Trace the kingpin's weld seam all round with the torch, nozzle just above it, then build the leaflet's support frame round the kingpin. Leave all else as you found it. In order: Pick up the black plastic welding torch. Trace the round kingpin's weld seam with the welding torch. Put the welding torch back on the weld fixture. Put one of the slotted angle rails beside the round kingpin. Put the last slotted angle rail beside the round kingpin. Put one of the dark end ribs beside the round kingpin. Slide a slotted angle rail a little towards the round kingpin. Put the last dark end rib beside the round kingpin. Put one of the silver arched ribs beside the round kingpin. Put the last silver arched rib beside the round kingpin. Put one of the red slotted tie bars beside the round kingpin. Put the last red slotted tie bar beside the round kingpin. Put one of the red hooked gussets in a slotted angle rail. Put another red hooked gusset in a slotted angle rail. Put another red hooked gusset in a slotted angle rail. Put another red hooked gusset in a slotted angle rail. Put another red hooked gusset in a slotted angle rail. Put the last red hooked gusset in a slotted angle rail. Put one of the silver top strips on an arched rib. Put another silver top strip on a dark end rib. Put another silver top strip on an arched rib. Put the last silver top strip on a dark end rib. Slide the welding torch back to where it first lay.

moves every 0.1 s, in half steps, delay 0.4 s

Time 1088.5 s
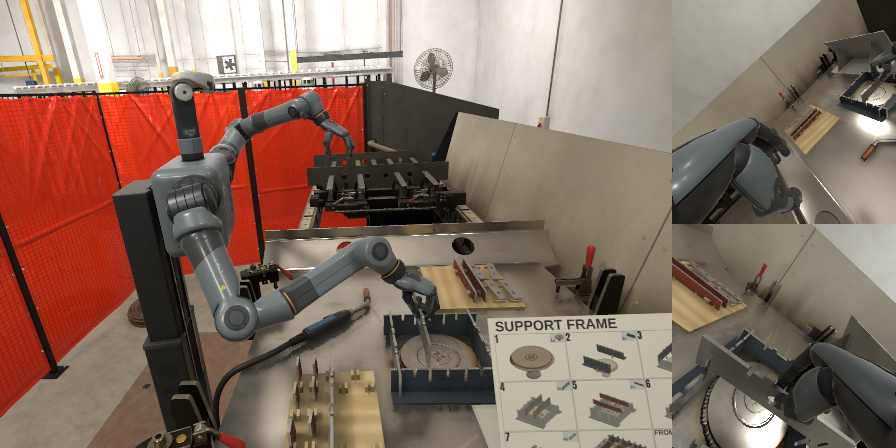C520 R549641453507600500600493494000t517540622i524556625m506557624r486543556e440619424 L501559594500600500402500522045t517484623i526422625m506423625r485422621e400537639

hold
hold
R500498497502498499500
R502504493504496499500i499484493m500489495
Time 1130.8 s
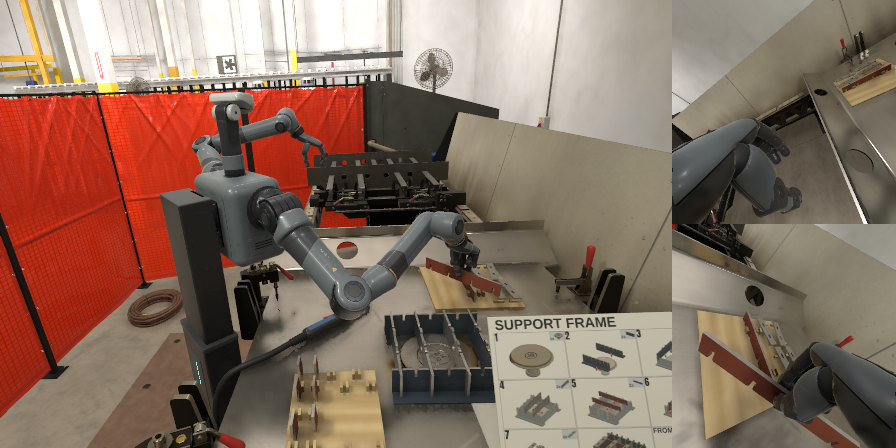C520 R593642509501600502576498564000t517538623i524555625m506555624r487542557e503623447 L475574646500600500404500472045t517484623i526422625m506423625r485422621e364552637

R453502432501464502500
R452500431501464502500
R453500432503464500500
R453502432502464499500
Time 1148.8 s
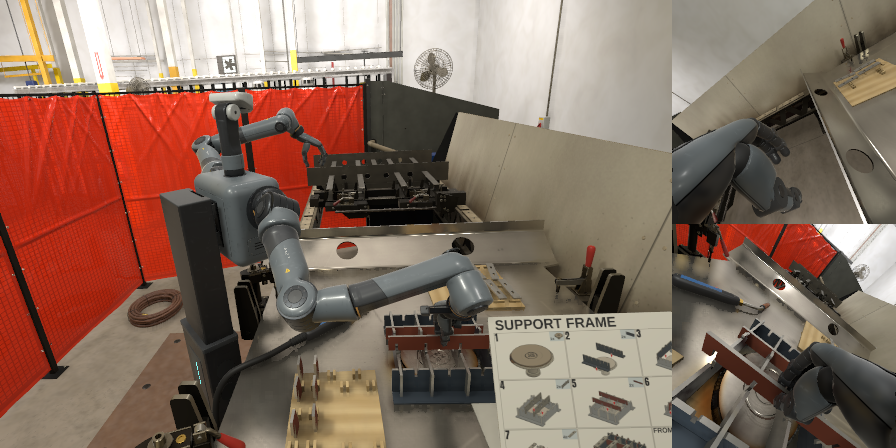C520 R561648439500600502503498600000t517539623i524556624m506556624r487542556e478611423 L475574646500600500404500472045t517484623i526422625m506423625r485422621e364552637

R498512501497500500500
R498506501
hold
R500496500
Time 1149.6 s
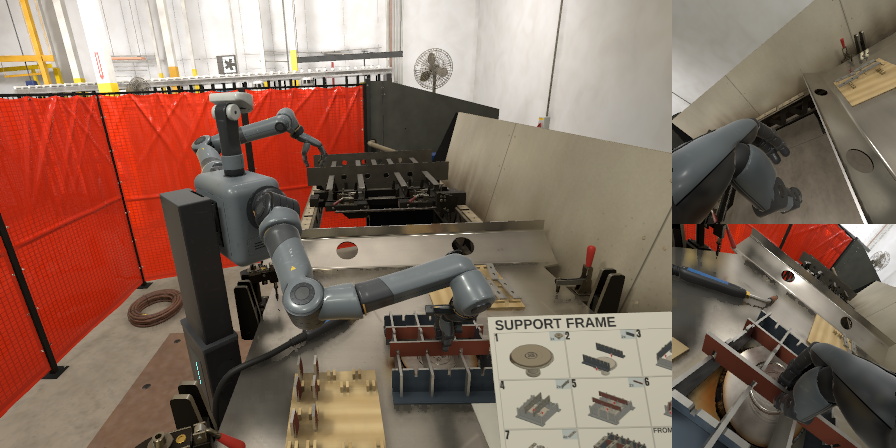C520 R562653440497600494500506600000t517539623i524556624m506556624r487542556e480610424 L475574646500600500404500472045t517484623i526422625m506423625r485422621e364552637

hold
Rt504524489i499485494m500487493r500501500
hold
hold
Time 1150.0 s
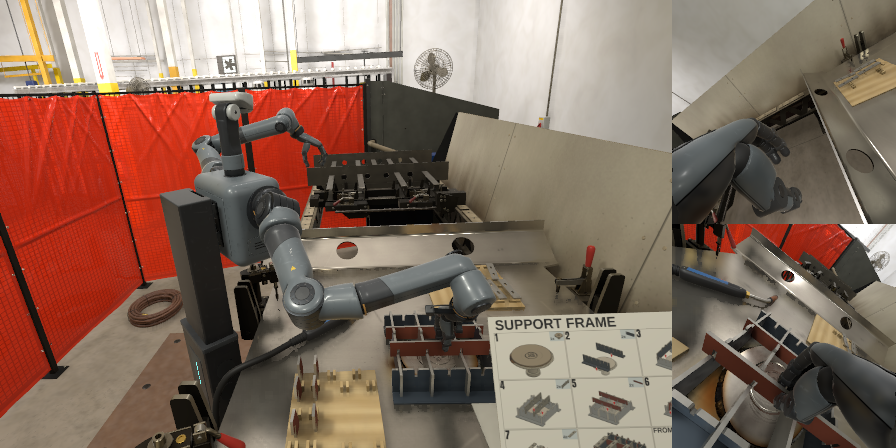C520 R562653440497600494500506600000t517539623i524556624m506556624r487542556e480610424 L475574646500600500404500472045t517484623i526422625m506423625r485422621e364552637

hold
hold
hold
hold
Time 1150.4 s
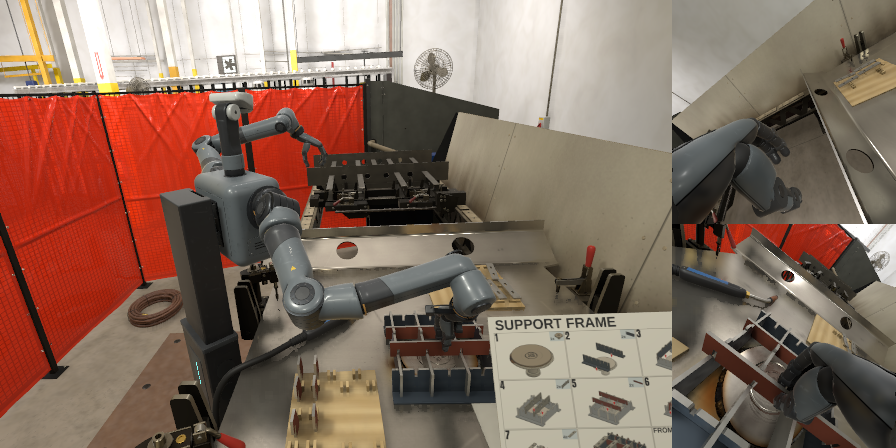C520 R562653440497600494500506600000t517539623i524556624m506556624r486543556e480610424 L475574646500600500404500472045t517484623i526422625m506423625r485422621e364552637

hold
hold
hold
hold
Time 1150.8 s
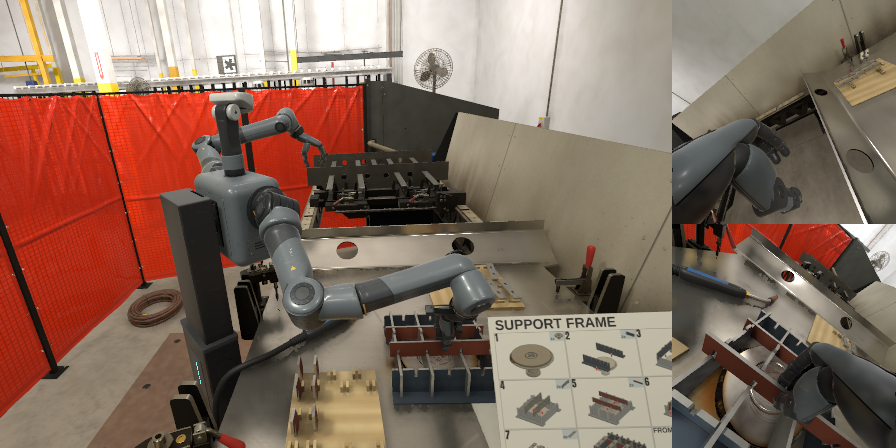C520 R562653440497600494500506600000t517539623i524556624m506556624r486543556e480610424 L475574646500600500404500472045t517484623i526422625m506423625r485422621e364552637

hold
hold
hold
hold
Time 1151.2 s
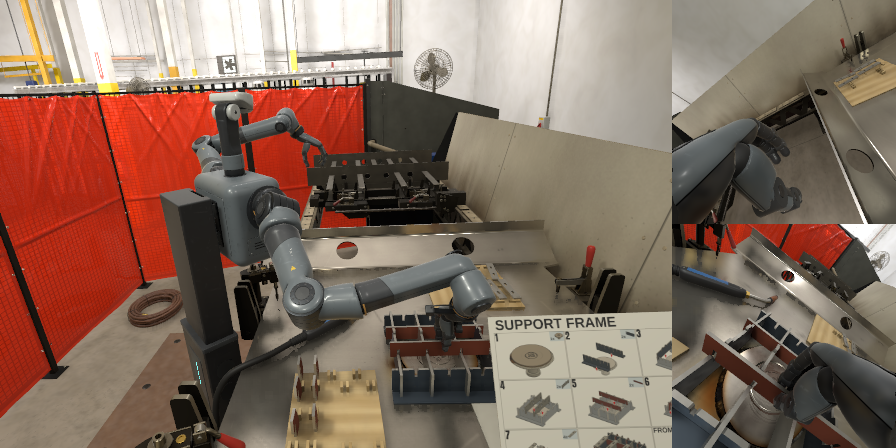C520 R562653440497600494500506600000t517539623i524556624m506556624r486543556e480610424 L475574646500600500404500472045t517484623i526422625m506423625r485422621e364552637

hold
hold
hold
hold
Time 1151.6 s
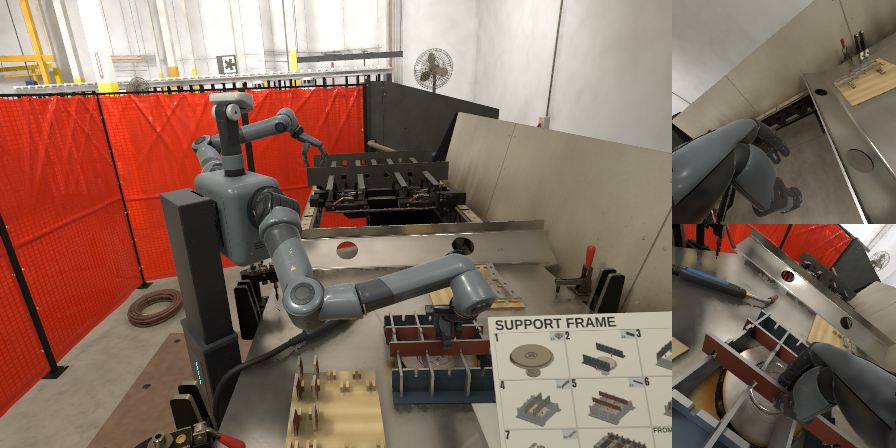C520 R562653440497600494500506600000t517539623i524556624m506556624r486543556e480610424 L475574646500600500404500472045t517484623i526422625m506423625r485422621e364552637

hold
hold
hold
hold
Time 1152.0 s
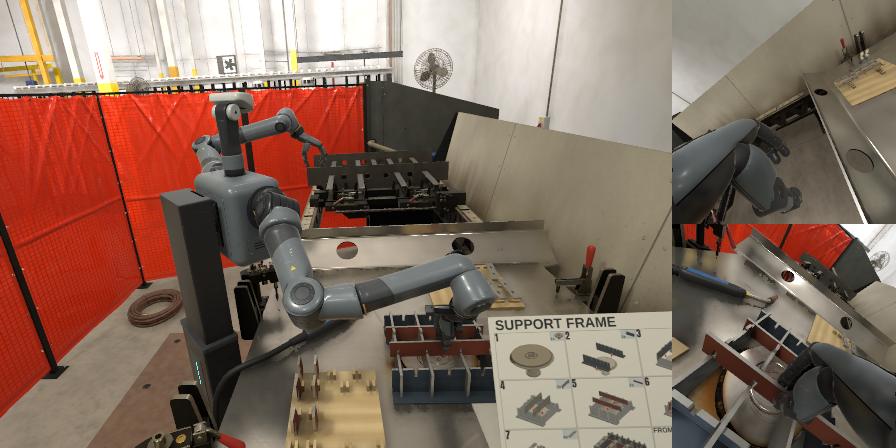C520 R562653440497600494500506600000t517539623i524556624m506556624r486543556e480610424 L475574646500600500404500472045t517484623i526422625m506423625r485422621e364552637

Ri499484493
hold
hold
hold
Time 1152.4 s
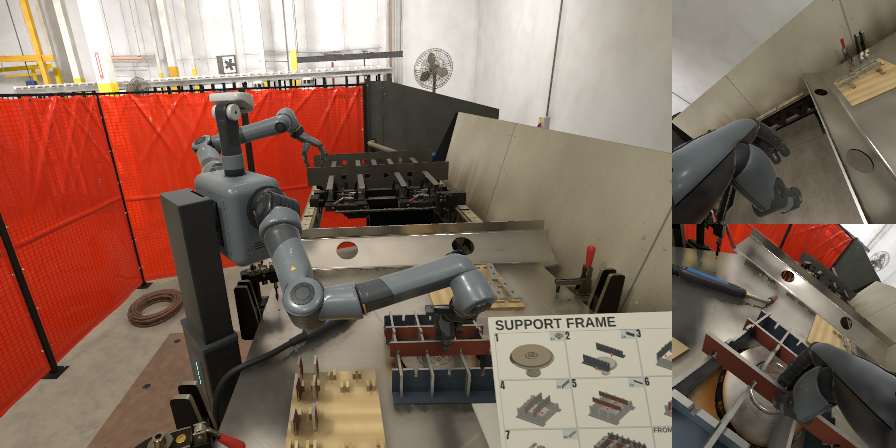C520 R562653440497600494500506600000t517539623i524556624m506556624r486543556e480610424 L475574646500600500404500472045t517484623i526422625m506423625r485422621e364552637

hold
hold
hold
hold
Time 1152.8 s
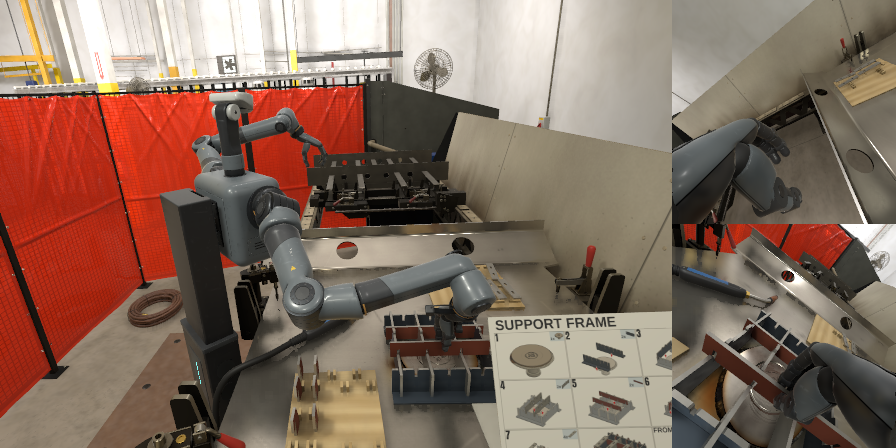C520 R562653440497600494500506600000t517539623i524556624m506556624r486543556e480610424 L475574646500600500404500472045t517484623i526422625m506423625r485422621e364552637

R499502498
R499508498
R499510498497500500500
R499508498
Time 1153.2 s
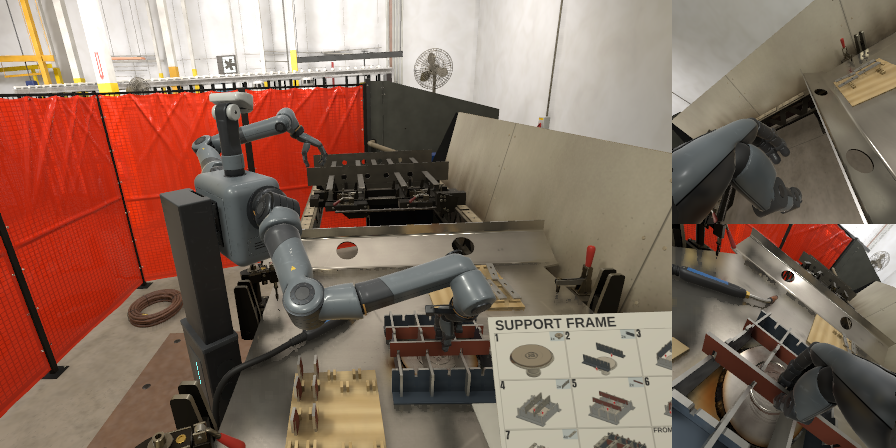C520 R562653440497600494500506600000t517539623i524556624m506556624r486543556e480610424 L475574646500600500404500472045t517484623i526422625m506423625r485422621e364552637

R496506498
R496504498
R496502498t503523490
R497500500
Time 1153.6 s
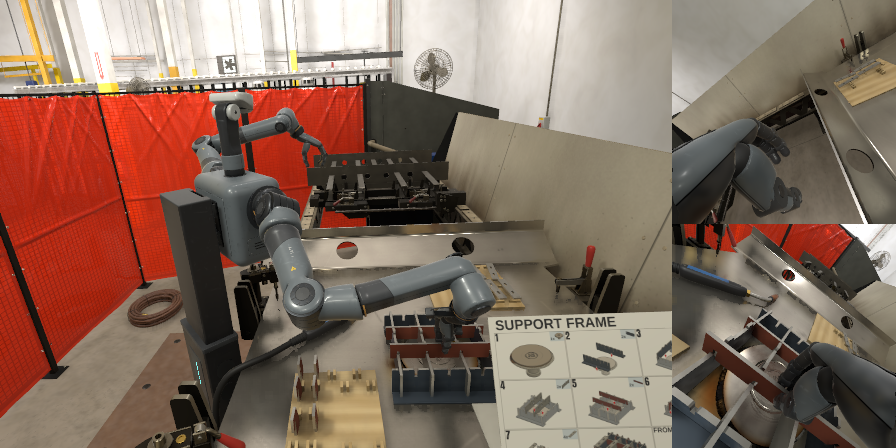C520 R562655440497600493500507600000t517539623i524556624m506556624r486543556e480611424 L475574646500600500404500472045t517484623i526422625m506423625r485422621e364552637

R496500501
R496502501
R497502500
R497502500497500500500
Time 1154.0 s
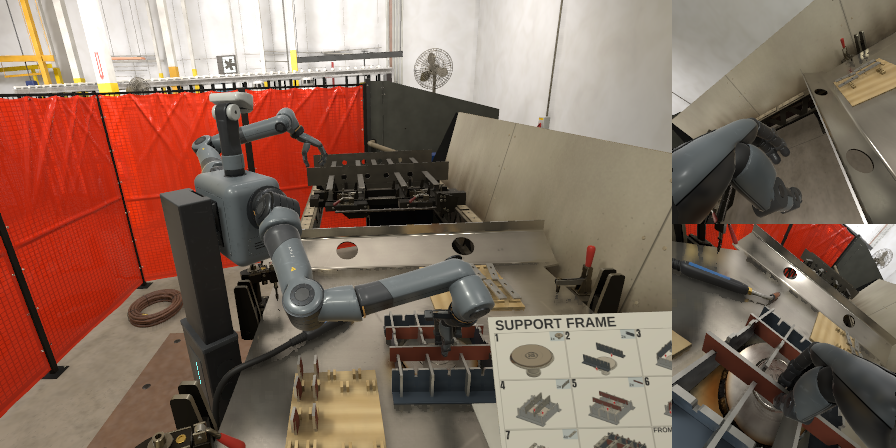C520 R562656440497600493500507600000t517539623i524556624m506555624r486543556e480611424 L475574646500600500404500472045t517484623i526422625m506423625r485422621e364552637

R498500501
hold
hold
hold
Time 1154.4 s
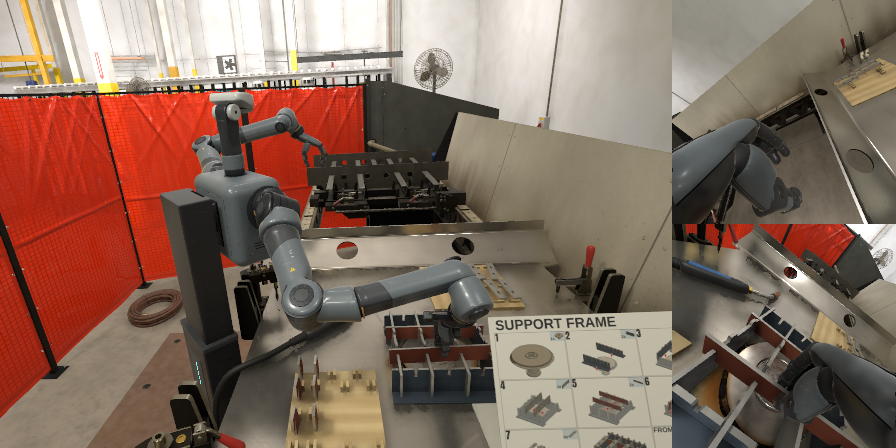C520 R562657440497600493500507600000t517539623i524556624m506555624r486543556e479612424 L475574646500600500404500472045t517484623i526422625m506423625r485422621e364552637

hold
R497502500
R497510500
R498514501497500500500
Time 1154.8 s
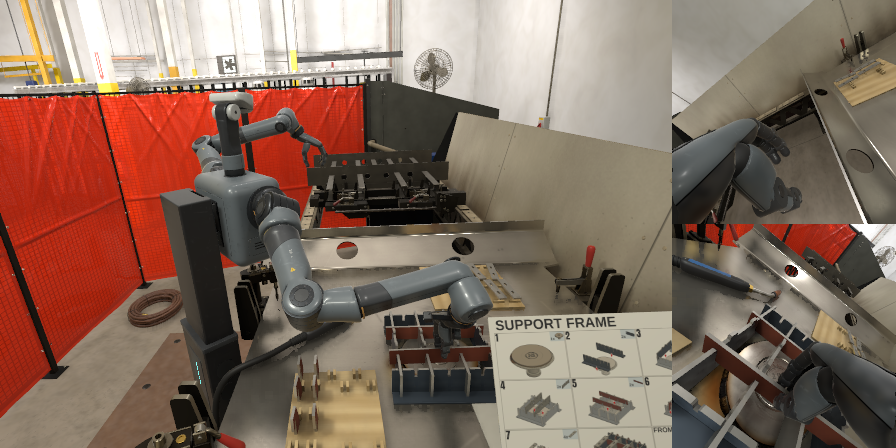C520 R562658440497600492500508600000t517539623i524556624m506555624r486543556e479612424 L475574646500600500404500472045t517484623i526422625m506423625r485422621e364552637

R498512501
R498506501
hold
hold
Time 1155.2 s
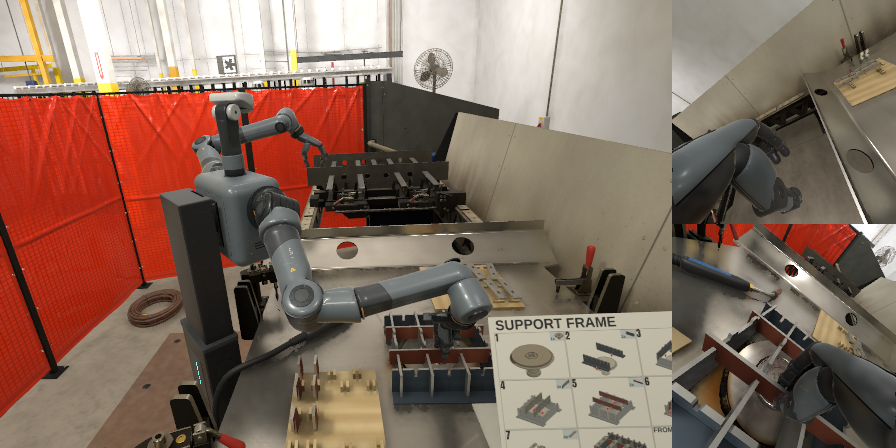C520 R562659440497600492500508600000t517539623i524556624m506555624r486543556e479612424 L475574646500600500404500472045t517484623i526422625m506423625r485422621e364552637

hold
hold
hold
R497502500t502516494i499490496m500492496
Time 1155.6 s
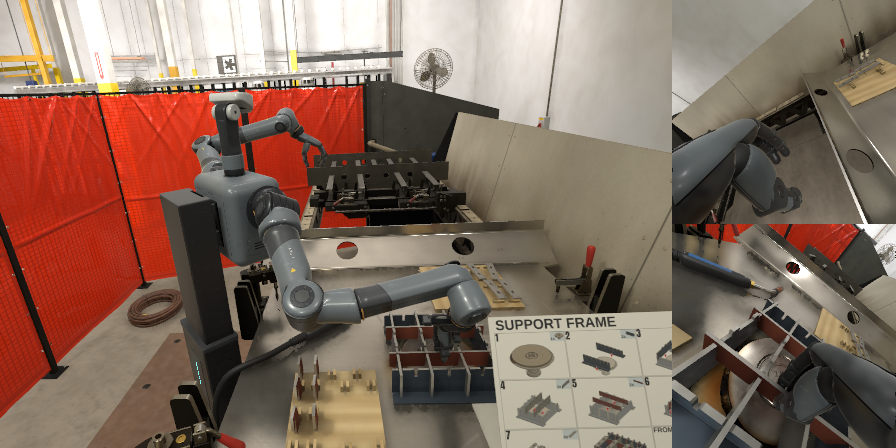C520 R562661440497600490500510600000t517538623i524555624m506555624r486543556e479612425 L474574646500600500404500472045t517484623i526422625m506423625r485422621e364552637

Rt501504499i500498499m500498499
Rt500499500i500501500m500501500
Rt500499500i500502500m500502500
Rt500499500i500502500m500502500
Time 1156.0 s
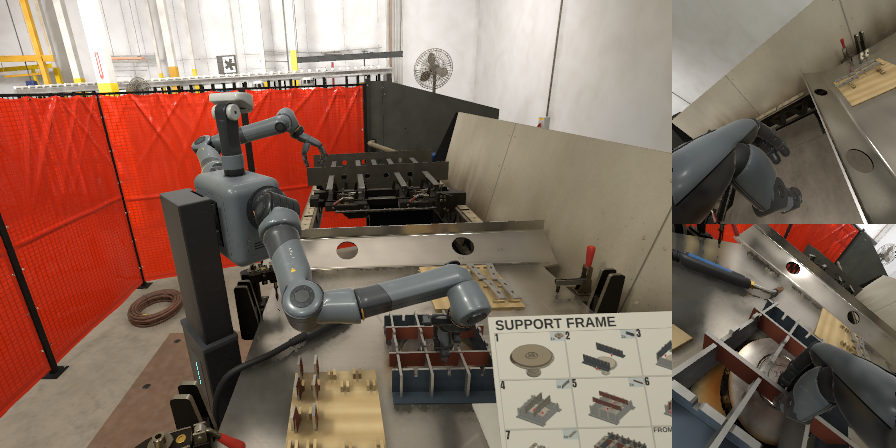C520 R562661440497600491500509600000t517538623i524555624m506555624r486543556e479612425 L474574646500600500404500472045t517484623i526422625m506423625r485422621e364552637

Rt500498500i500502500m500503500
Rt500497499i500503500m500503500
hold
Rt500498500m500502500r500498504
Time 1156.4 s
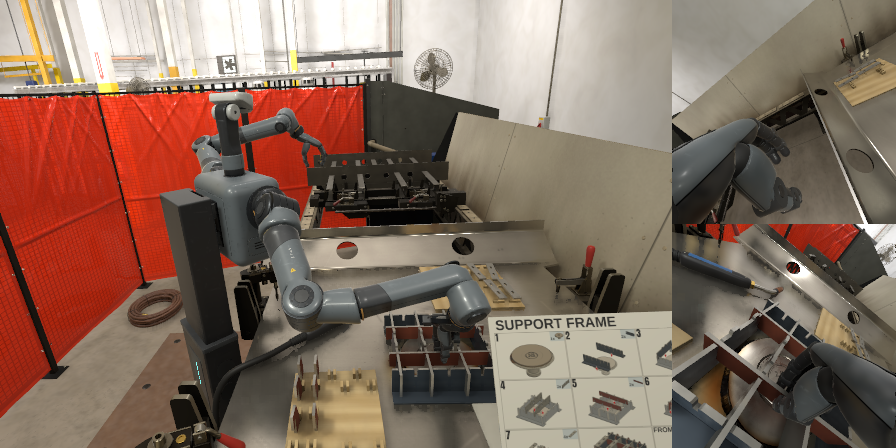C520 R561661440497600490500510600004t516536624i524557624m506556624r486543556e479613425 L474574646500600500404500472045t517484623i526422625m506423625r485422621e364552637

Ri500501500r500499505
R502496499r500499505
R502484499i500501500r500499506
R500468500m500501500
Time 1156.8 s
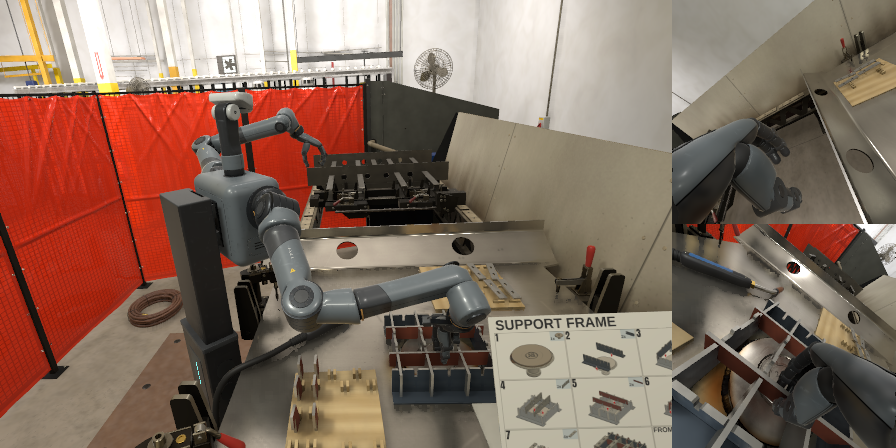C520 R561661440497600490500510600010t516534623i525560624m506560624r486543556e479613425 L474574646500600500404500472045t517484623i526422625m506423625r485422621e364552637

R499454498r500499504
R499444498
R500444500
R500446500
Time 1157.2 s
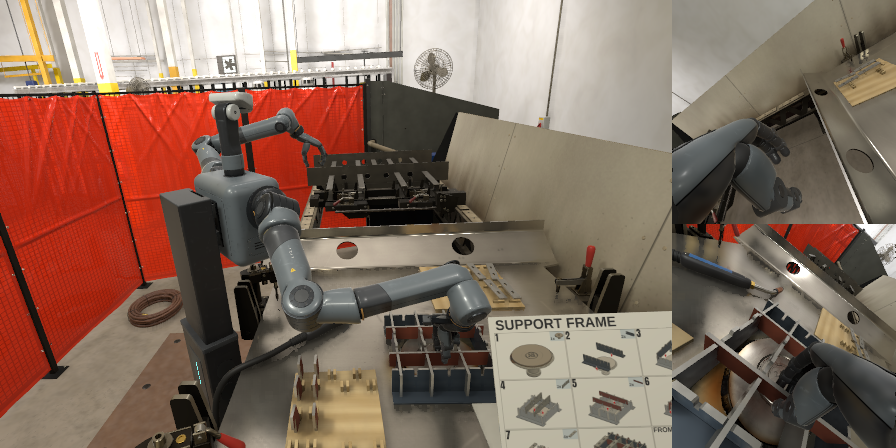C520 R562660440498600490500510600012t516532623i525561624m506561624r487541562e479612424 L474574646500600500404500472045t517484623i526422625m506423625r485422621e364552637

R500456497
R500470497
R500486500
hold
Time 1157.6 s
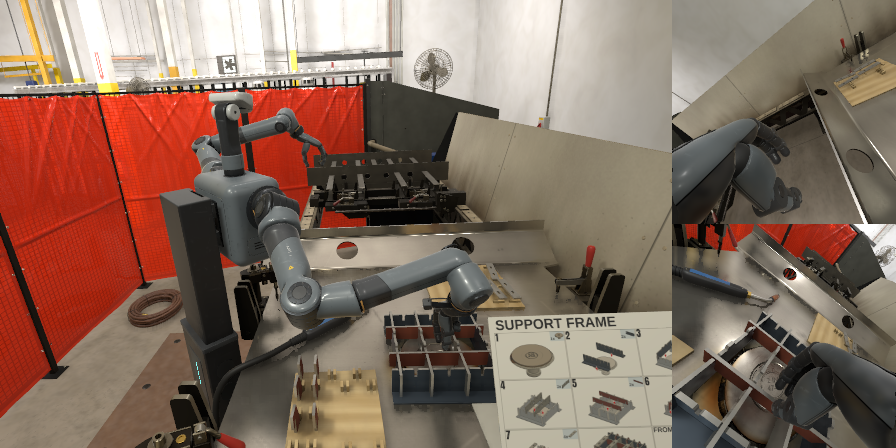C520 R561649440498600490500510600012t516532623i525561624m506561624r487540566e479609423 L474574646500600500404500472045t517484623i526422625m506423625r485422621e364552637

hold
hold
hold
hold
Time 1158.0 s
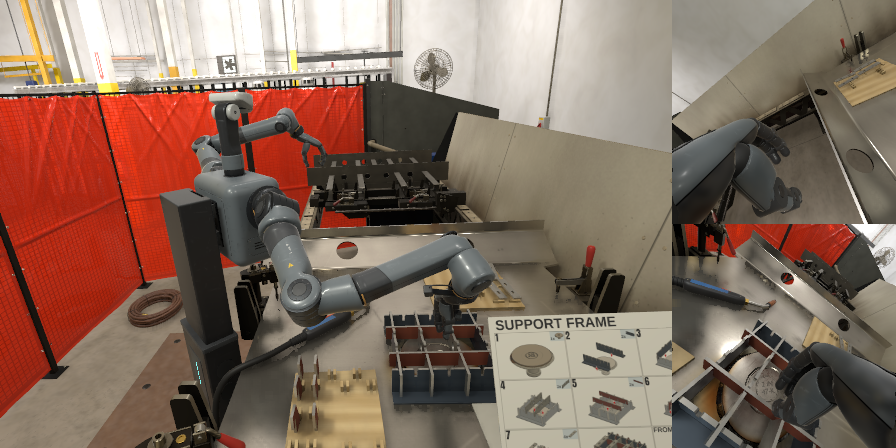C520 R561642440498600490500510600013t516532623i525561624m506561624r487540566e480607422 L474574646500600500404500472045t517484623i526422625m506423625r485422621e364552637

R502500499
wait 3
R500494500e499486496 L500494500e500494500
R500480500e499472496 L500478500e500480500
R499462498e502462499 L500462500e500466500
R497452500e501458502 L497452500e501458502
R498448501e500454500 L497450500e501456502
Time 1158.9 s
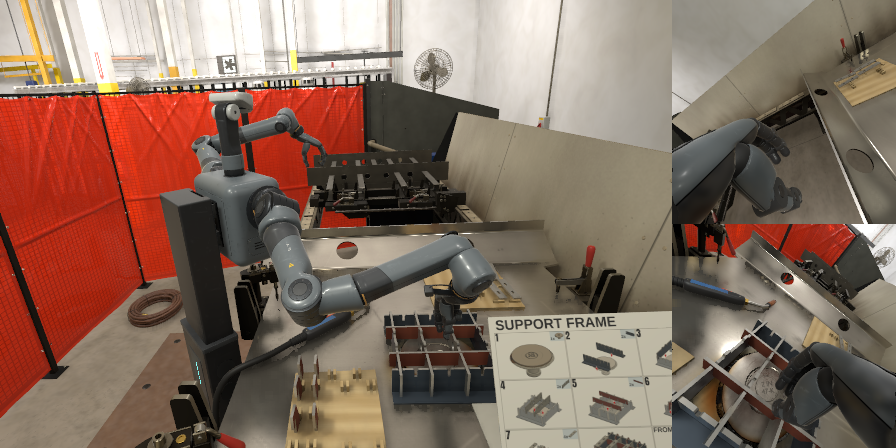C520 R562642440497600490500510600013t516532623i525561624m506561624r487540566e480607422 L474574646500600500404500472045t517484623i526422625m506423625r485422621e364552637

R500452500e503454500 L500452500e500454500
R500464500e501458502 L500464500e499456498
R500482500e500472500 L500480500e496470498
Re500490500
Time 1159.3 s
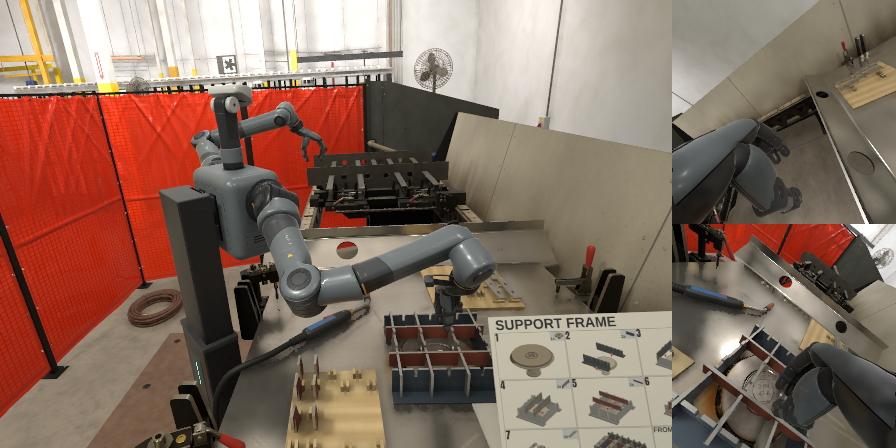C520 R562635440497600490500510600013t516532623i525561624m506562624r487540566e480600422 L474567646500600500404500472045t517484623i526422625m506423625r485422621e364546637

hold
hold
hold
L500500500
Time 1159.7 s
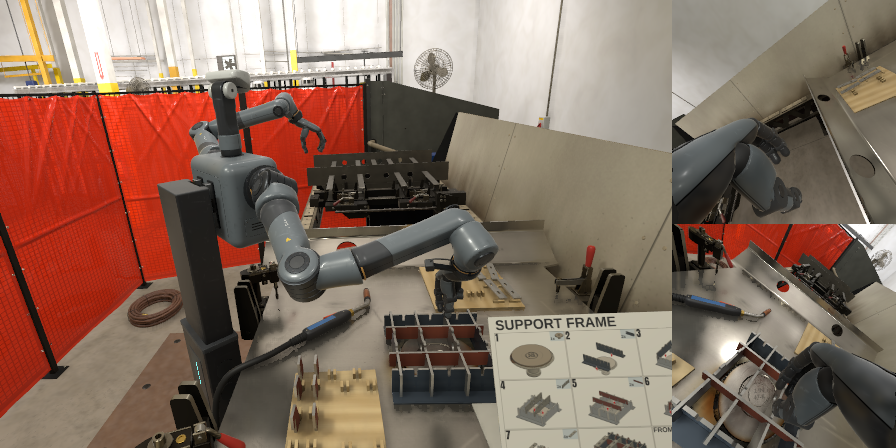C520 R562627440497600490500510600013t516532623i525561624m506562624r487540566e480591422 L474559646500600500404500472045t517484623i526422625m506423625r485422621e364537637

R498500501498502501500
R497508505495506504500
R495518512490514506500e494516505
R492528522485524507500e488528510
R490536535482534507500e480536514
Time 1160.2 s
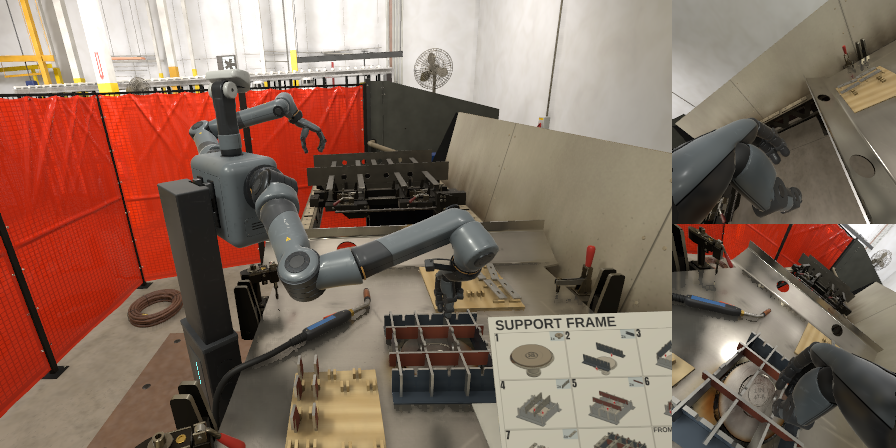C520 R562627440497600490500510600013t516532623i525561624m506562624r487540566e480592422 L474559646500600500404500472045t517484623i526422625m506423625r485422621e364537637

R489536546480542504500e477540517
R489534559480550501500e473546520
R492526572483554496500e471548524
R493514582491554489500e469548529
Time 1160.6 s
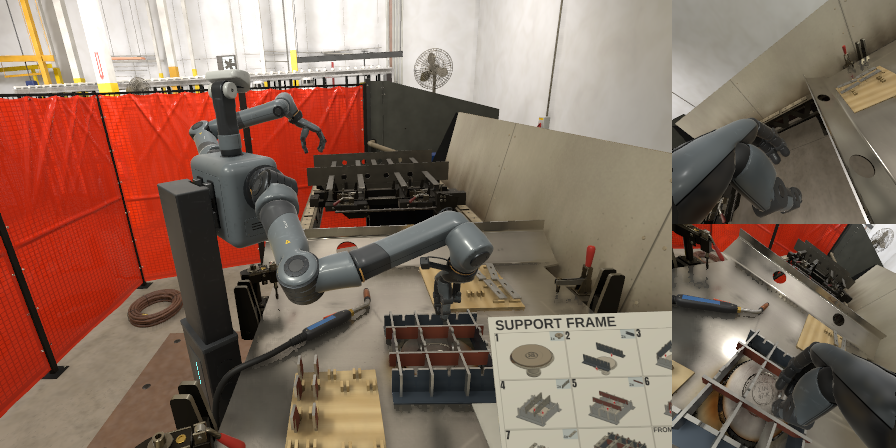C520 R560631442492598484510516598013t516532623i525561624m506562624r487540566e479595423 L474559646500600500404500472045t517484623i526422625m506423625r485422621e364537637

R495500588500554484500e469548531
R496486592506554482500e470546533
R498474588512550480500
R498466578516544479500
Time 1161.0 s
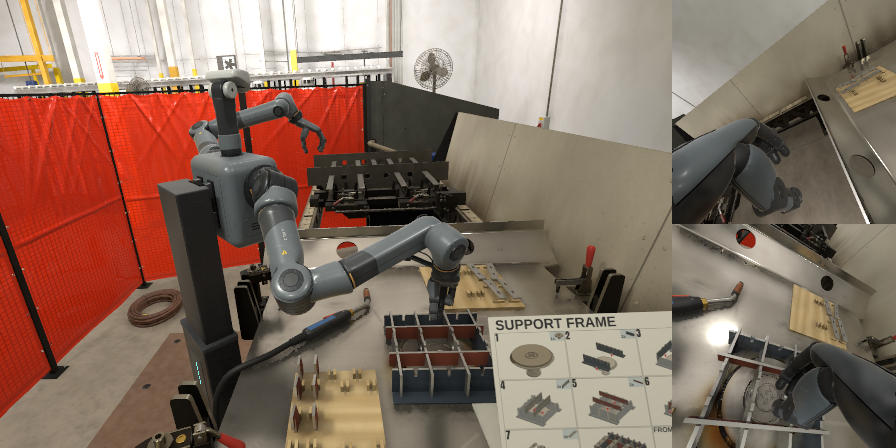C520 R558638453484596475543529585013t516532623i525561624m506562624r487540566e473604427 L474559646500600500404500472045t517484623i526422625m506423625r485422621e364537637

R497464565517534480500
R497468549514526486500
R497478531511516491500
R498490513507508496500
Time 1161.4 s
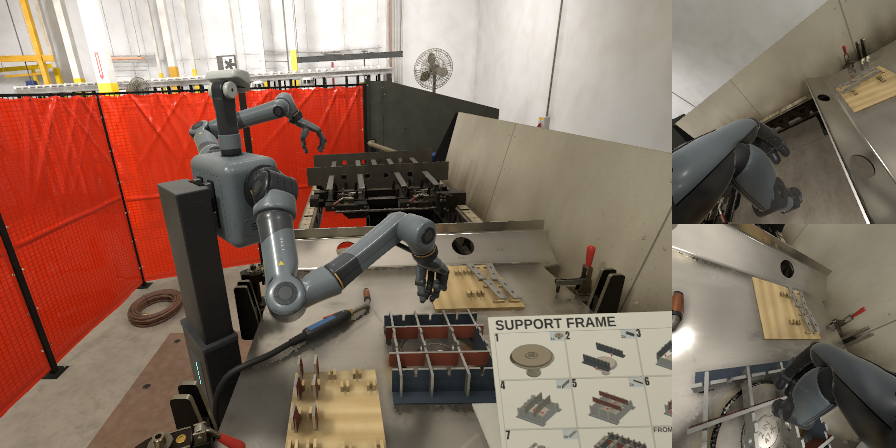C520 R557636472488598484576519563013t516532623i525561624m506562624r487540566e467613434 L474559646500600500404500472045t517484623i526422625m506423625r485422621e364537637

R500498503
hold
hold
hold
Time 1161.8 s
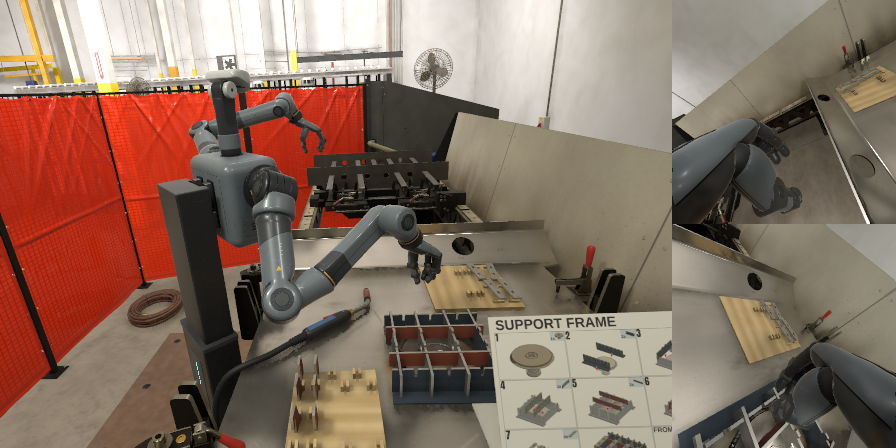C520 R556630484498600496588504547013t516532623i525561624m506562624r487540566e464618439 L474559646500600500404500472045t517484623i526422625m506423625r485422621e364537637

B500500495
B500500484
B500500467
R500500494 L503500497 B500500450
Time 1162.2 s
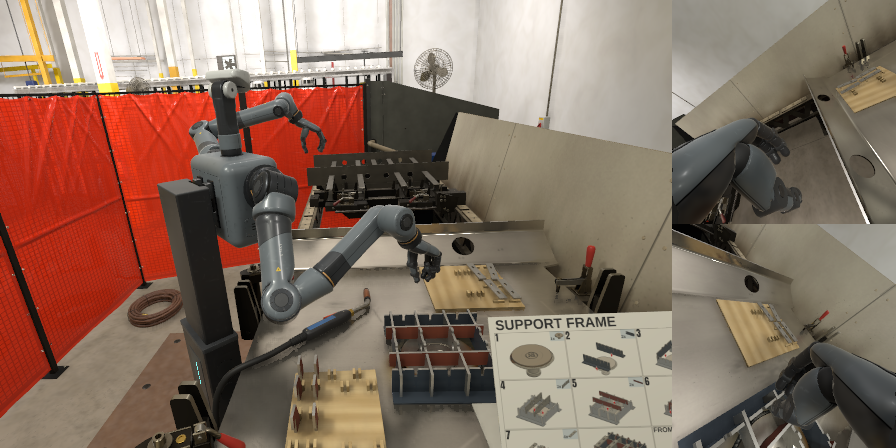C520 R556630484498600498589503546013t516532623i525561624m506562624r487540566e463619439 L474559646500600500404500472045t517484623i526422625m506423625r485422621e364537637

L506500495 B500500438
B500500432
B500500429
R497500500 L497498500 B501500426
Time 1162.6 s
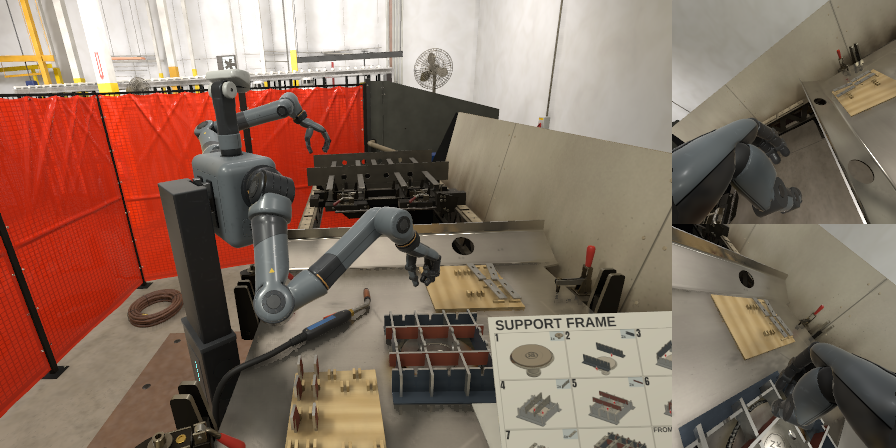C520 R554629476498600498591503541013t516532623i525561624m506562624r487540566e460619437 L482559643500600499403500478045t517484623i526422625m506423625r485422621e369537639

B501500428
B501500438
B501500452
L501500502 B500500468
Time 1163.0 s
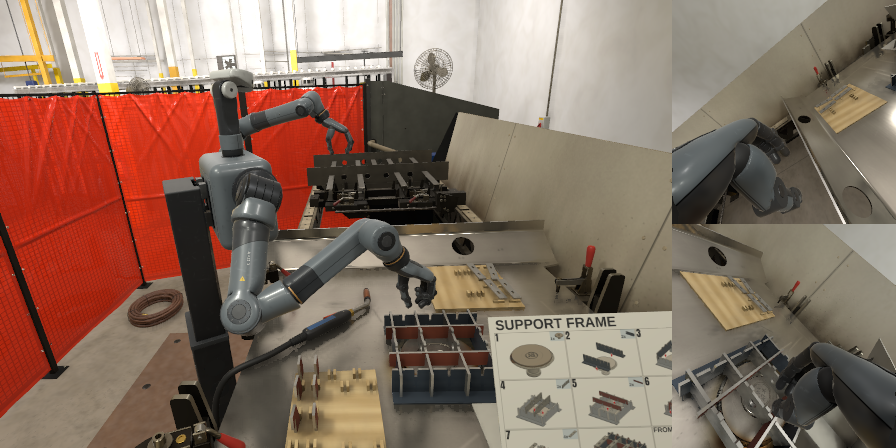C520 R543630448497600498597503523013t516532623i525561624m506562624r487540566e444619429 L505559626500600500400500497045t517484623i526422625m506423625r485422621e392537645

R500498503 L498500504 B499500485
R500498506 L494500508 B493500496
B480500497
L491498502 B464500491
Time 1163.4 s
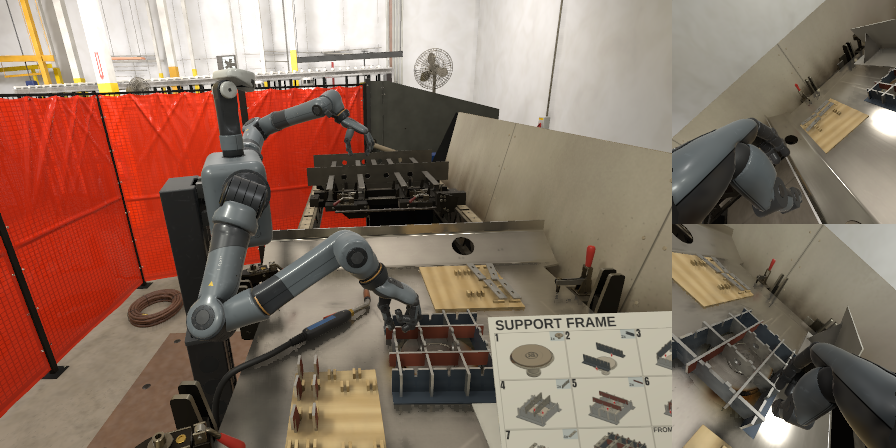C520 R529630427497600499600503506013t516532623i525561624m506562624r487540566e427619425 L522559609500600500401500514045t517484623i526422625m506423625r485422621e416537646

B452500486
R484494493 B446501483
B446501483
B452501486
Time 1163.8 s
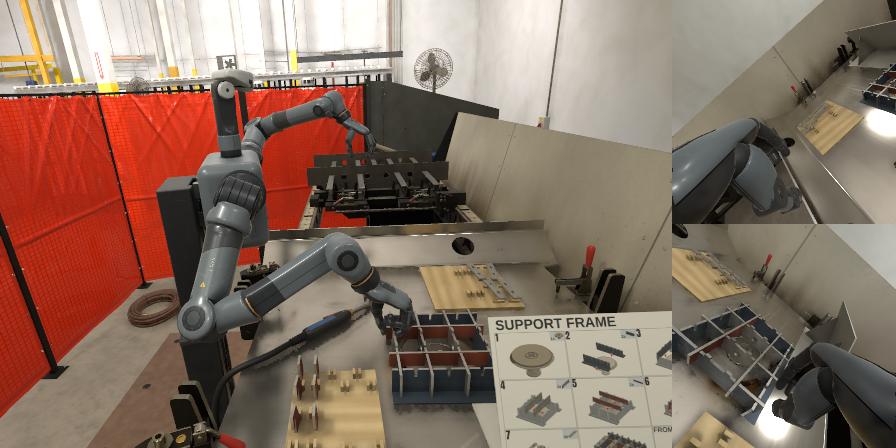C520 R524630425497600499600504504013t516532623i525561624m506562624r487540566e421619424 L520560607499600499401499516045t517484623i526422625m506423625r485422621e416537645

B463500492
B477500495
hold
hold
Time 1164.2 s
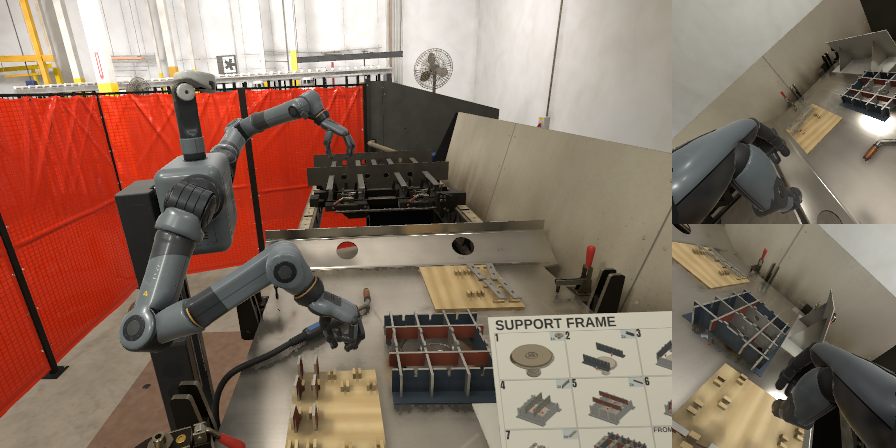C520 R494629413498600499600502499013t516532623i525561624m506562624r487540566e395619419 L499558594500600500402500521045t517484623i526422625m506423625r485422621e401537640

hold
hold
hold
hold
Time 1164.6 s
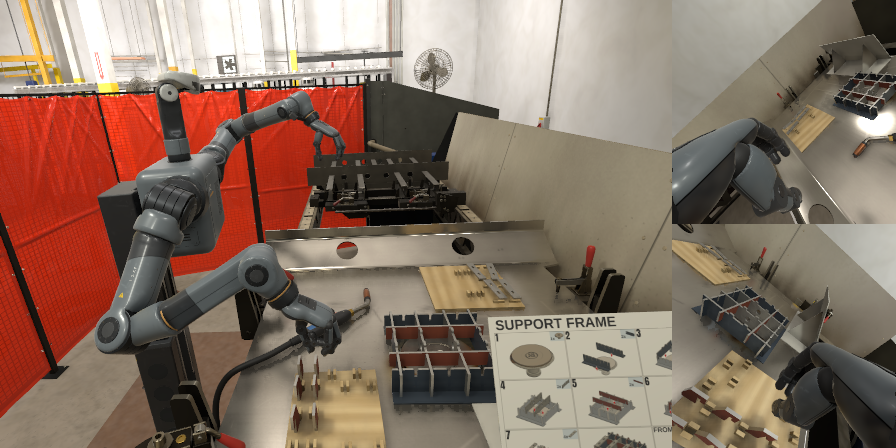C520 R485629411498600499600502497013t516532623i525561624m506562624r487540566e383619417 L493559593500600500402500522045t517484623i526422625m506423625r485422621e393537638

hold
hold
hold
hold
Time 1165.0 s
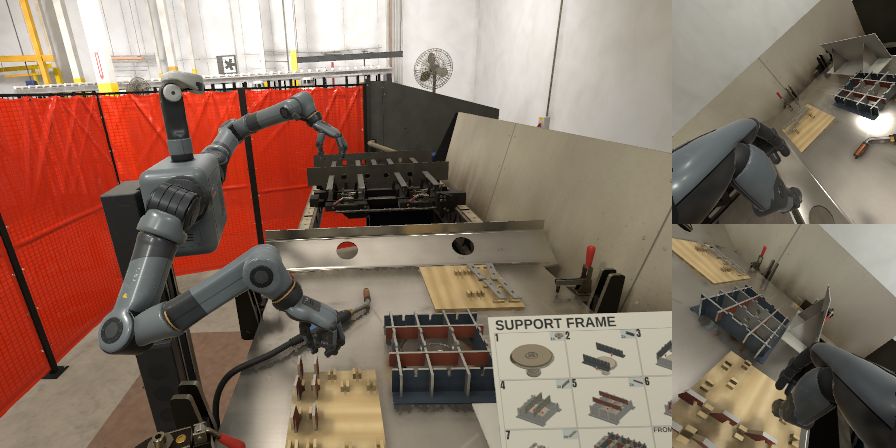C520 R486630411497600499600503497013t516532623i525561624m506562624r487540566e383619417 L494559592500600500402500522045t517484623i526422625m506423625r485422621e393537638

Rt500499500i500502501
Rt500490502i501512503m500493495
Rt500475502i502527503m500483479
Rt500464500i503536500m500483463
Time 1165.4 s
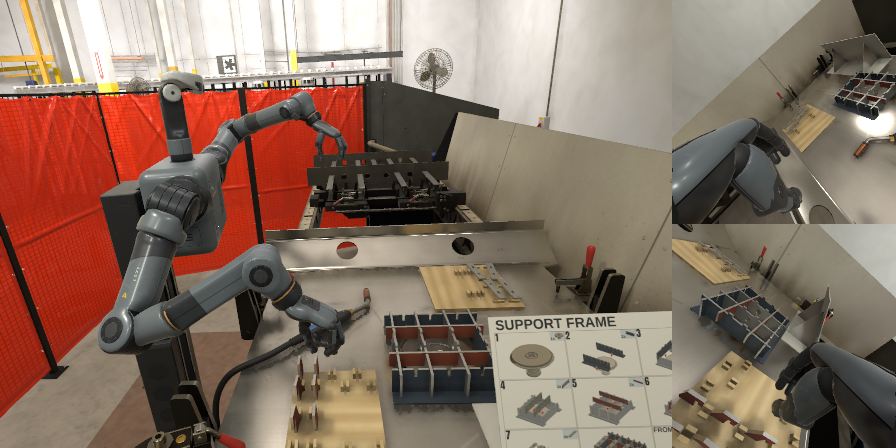C520 R487630411497600499600503497013t516532623i525561624m506562624r487540566e383619417 L494559593500600500402500522045t517484623i526422625m506423625r485422621e393537638

Rt501465497i503532496m500491464
Rt501476496m500499474
Ri501507498m500500487
Rm500500493
